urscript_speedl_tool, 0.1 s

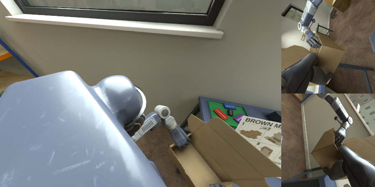R 321 606 -58, 24 88 40, -51 -23 83, 4, tips 15 34 124, 23 52 125, 3 53 125, -13 55 122, -29 58 110. L 236 613 153, 49 87 4, -29 12 95, 3, tips 17 -37 124, 22 -56 124, 6 -54 126, -12 -54 122, -28 -58 108. Base. Head 63 49. Camera 1438, 0 75 66, 100 0 0

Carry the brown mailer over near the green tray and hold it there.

speedl(in_tool([0.000, 0.005, 0.001, 0.00, 0.00, 0.00]), a=5) # right
rq_move(255) # right
set_thumb([0.000, 0.000, 0.000]) # right
set_index([0.000, 0.000, 0.000]) # right
set_middle([0.000, 0.000, 0.000]) # right
set_ring([0.000, 0.000, 0.000]) # right
set_little([0.000, 0.000, 0.000]) # right
speedl(in_tool([0.001, 0.005, 0.000, 0.00, 0.00, 0.00]), a=5) # left
rq_move(255) # left
set_thumb([0.000, 0.000, 0.000]) # left
set_index([0.000, 0.000, 0.000]) # left
set_middle([0.000, 0.000, 0.000]) # left
set_ring([0.000, 0.000, 0.000]) # left
set_little([0.000, 0.000, 0.000]) # left
set_base([0.046, 0.298, -0.59])
set_head([0.00, 0.00])
